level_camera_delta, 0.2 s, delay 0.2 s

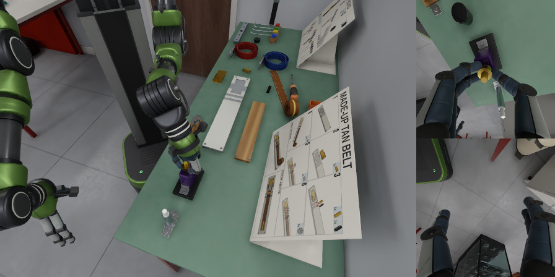R -406 602 198, 0 100 0, 33 0 -94, 126, tips 0 -75 146, 12 74 147, -12 74 147. L -68 535 315, -4 100 3, 71 5 -70, 16, tips 0 17 145, 12 -15 146, -12 -16 146. Base. Camera 1507, -1 79 61, 100 1 0

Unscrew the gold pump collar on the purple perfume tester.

R500500500500500500500 L501499501500381499485t500483493i500511496m500513495 B500500500
